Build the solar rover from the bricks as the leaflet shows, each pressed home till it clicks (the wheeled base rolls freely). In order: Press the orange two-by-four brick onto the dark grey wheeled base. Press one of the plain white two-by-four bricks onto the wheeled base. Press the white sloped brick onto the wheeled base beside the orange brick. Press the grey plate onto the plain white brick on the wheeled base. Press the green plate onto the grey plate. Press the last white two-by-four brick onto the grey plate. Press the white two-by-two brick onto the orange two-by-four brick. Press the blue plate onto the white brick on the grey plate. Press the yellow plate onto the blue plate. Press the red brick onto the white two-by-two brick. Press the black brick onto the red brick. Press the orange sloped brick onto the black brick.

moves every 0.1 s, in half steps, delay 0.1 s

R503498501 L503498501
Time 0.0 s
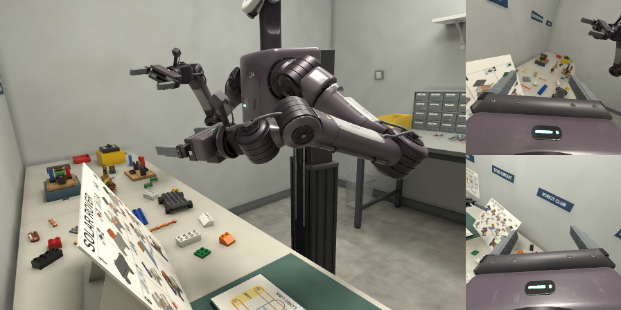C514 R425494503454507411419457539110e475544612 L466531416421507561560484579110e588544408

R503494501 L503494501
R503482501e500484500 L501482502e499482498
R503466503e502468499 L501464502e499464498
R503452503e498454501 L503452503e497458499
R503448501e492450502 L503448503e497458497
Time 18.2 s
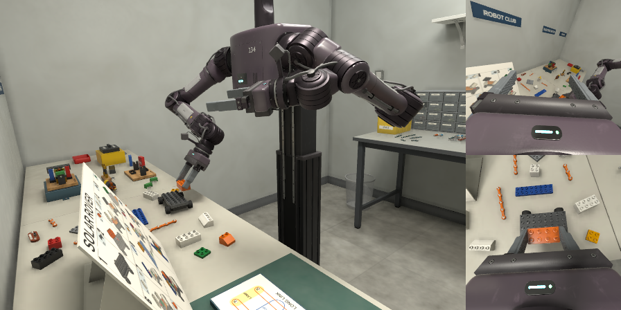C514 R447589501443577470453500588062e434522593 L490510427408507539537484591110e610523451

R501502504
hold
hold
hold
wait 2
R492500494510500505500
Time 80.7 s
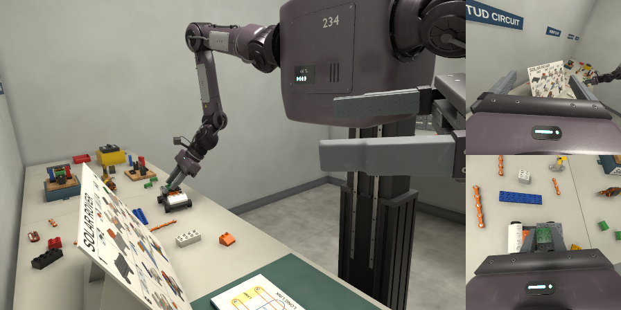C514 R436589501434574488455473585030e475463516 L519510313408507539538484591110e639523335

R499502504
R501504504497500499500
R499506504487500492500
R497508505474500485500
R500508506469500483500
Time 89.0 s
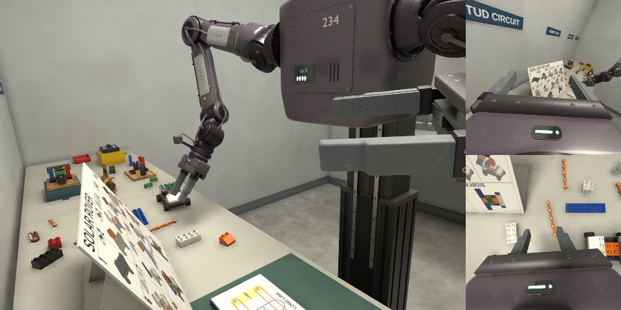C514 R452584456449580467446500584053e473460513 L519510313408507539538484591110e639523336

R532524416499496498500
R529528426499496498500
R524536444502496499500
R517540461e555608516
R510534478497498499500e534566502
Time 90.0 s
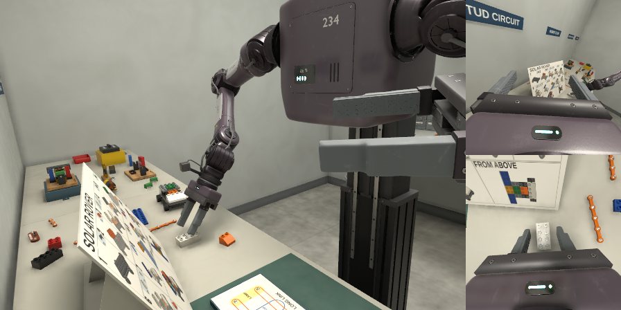C514 R460597434452581466442500582053e493503527 L519510313408507539538484591110e639523335

hold
hold
R499500503
hold
R501498504
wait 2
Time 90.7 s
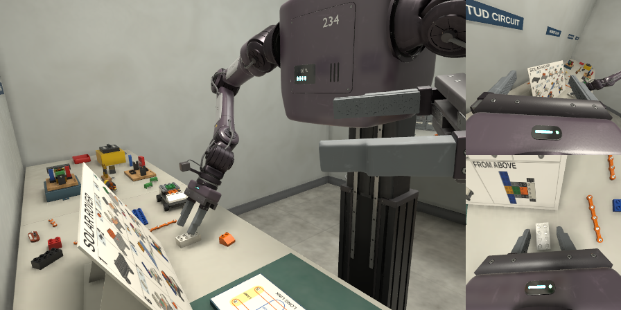C514 R460597434452581466442500582053e493502527 L519510313408507539538484591110e639523336

hold
R501514497
R501526497
R501528497500500500500
R502522499
R503512501
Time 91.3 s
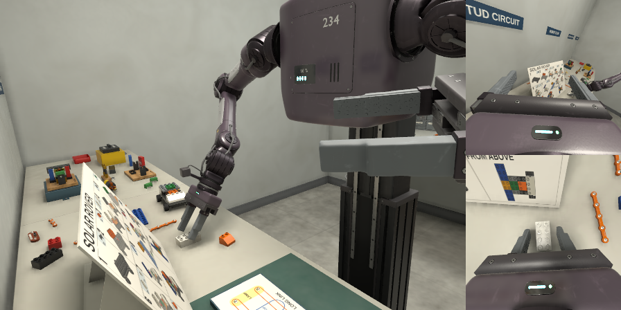C514 R460602433452581466442500582053e495507526 L519510313408507539538484591110e639523336

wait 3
R503498501500500500460
R501498502500500500460
R500500500500500500460
hold
hold
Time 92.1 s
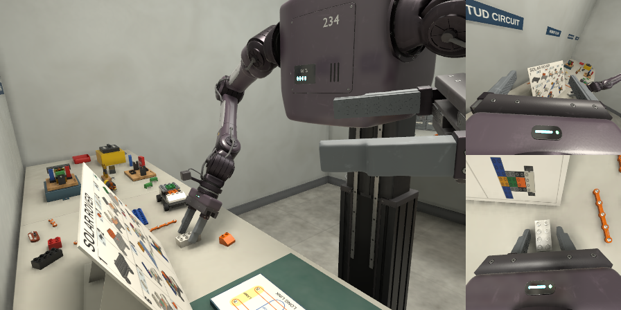C514 R460603433452581466442500582052e496509526 L519510313408507539538484591110e639523336

R501498502500500500462
hold
hold
R501488504
R500468506
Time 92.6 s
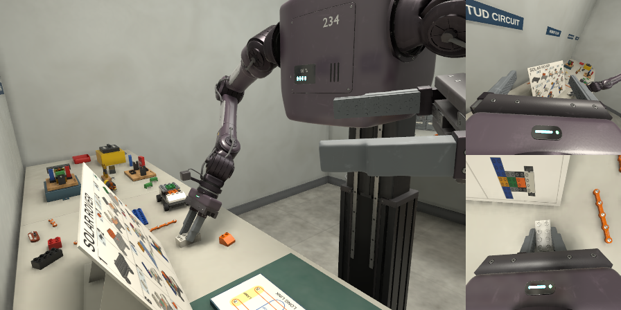C514 R460603433452581466442500582030e496509526 L519510313408507539538484591110e639523336

R497452522
R492446547500502500500
R490450566500504500500
R487460584500504500500e425350455
R482468596500504500500e444368444
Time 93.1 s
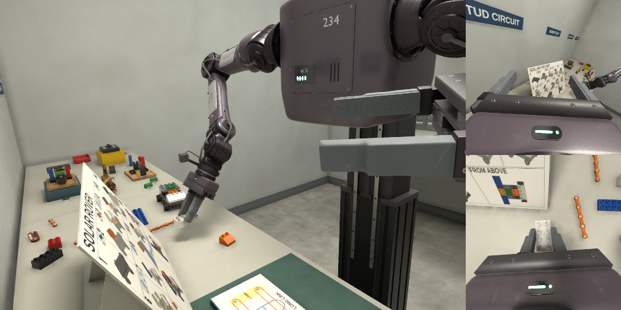C514 R458592443452581467443500582030e483484525 L519510313408507539538484591110e639523336

R477474604501504502500e461394443
R480480607501504502500e477422453
R480482607501504502500
R479482605501504502500
R480482607500504500500
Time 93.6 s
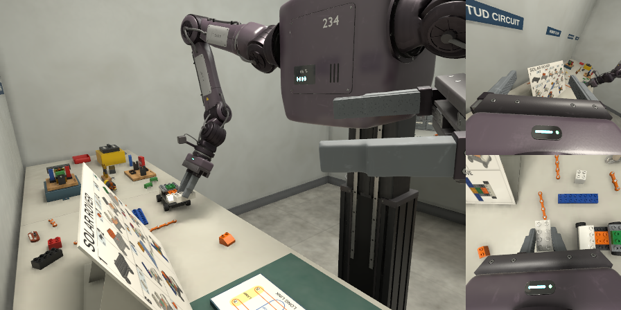C514 R453585470450581468446500584030e473457511 L519510313408507539538484591110e639523336

R480482607500504500500
R481484605500504500500
R480486603500504500500
R480488603503504501500e499504503
R484494595503504501500e498514507
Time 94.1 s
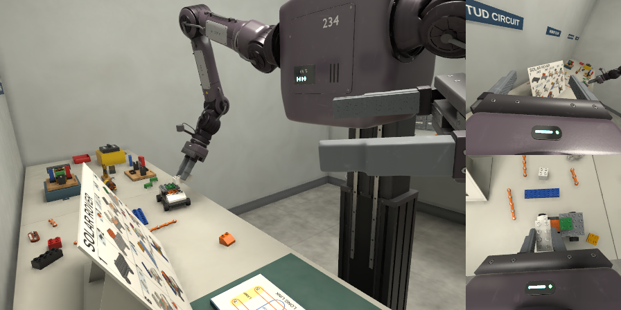C514 R447580500450581470449501586030e473451508 L519510313408507539538484591110e639523335

R488504580500504500500
R490512556500504500500
R495518529
R501518510
R503510501
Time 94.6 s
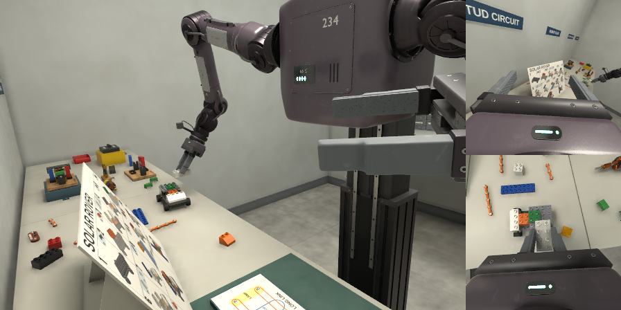C514 R443582518449581472452500588030e474456512 L519510313408507539538484591110e639523335

hold
hold
hold
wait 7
R488500495
R473500488
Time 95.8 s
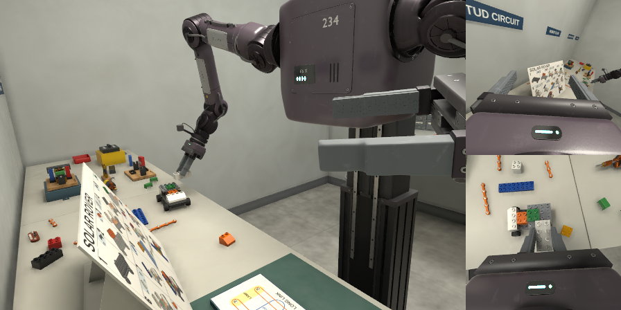C514 R443584518449581472452500588030e474458513 L519510313408507539538484591110e639523335

R462502485
R457504484
R462506485498500501500
R469506487
R480510490
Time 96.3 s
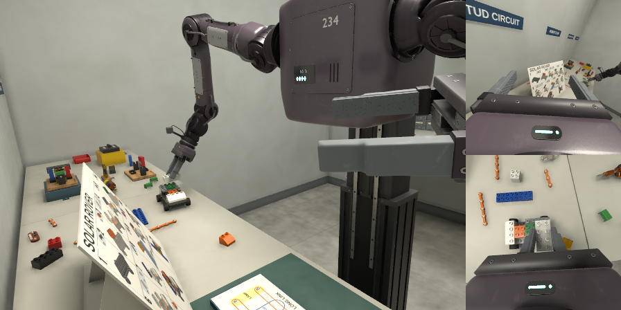C514 R433585514449581472452500588030e474457513 L519510313408507539538484591110e639523335

R490512495
R497508497
R502504499
R504500499
R503500497
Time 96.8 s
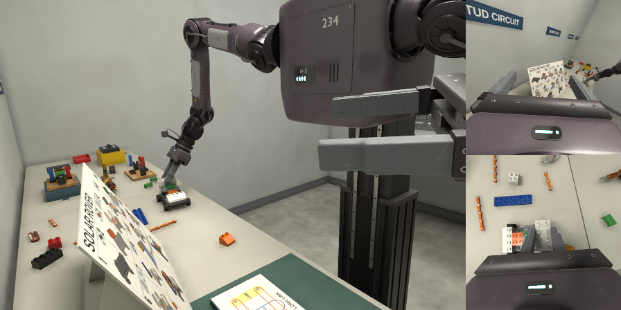C514 R429588513449581471452500588030e474460514 L519510313408507539538484591110e639523336

R503500497
R504502499
R506502500
hold
R507502502
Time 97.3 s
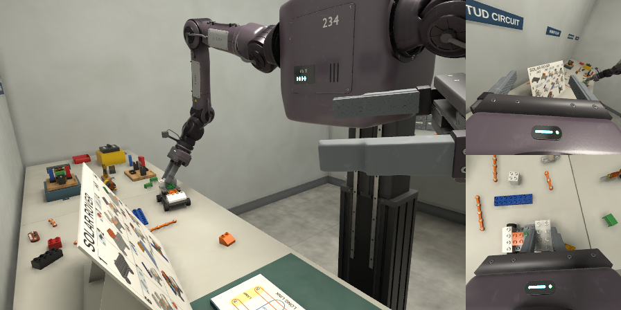C514 R430588512448581471452500588030e474460514 L519510313408507539538484591110e639523336

R507502502
R505506503
R503514503501500497500
R503520503
R504528505501500496500
